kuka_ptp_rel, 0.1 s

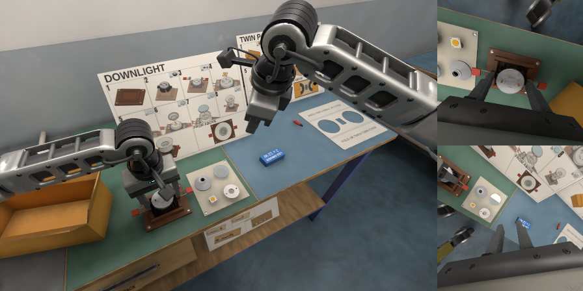R joints 76 21 -66 100 -114 100 -10, 473 -32 1023, 28 11 -95, 95 -16 26, 26. L joints 48 49 -67 118 -118 92 -85, 360 180 849, 2 -2 -100, -54 84 -3, 68. Torso joints 432. Base. Head 6 46. Camera 117 7 1306, 69 7 -72, 11 -99 0

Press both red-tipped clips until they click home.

L: PTP_REL {A1 0.12, A2 -0.26, A3 -0.12, A4 -0.15, A5 -0.01, A6 0.32, A7 0.12}
L: GRIP(68.2)
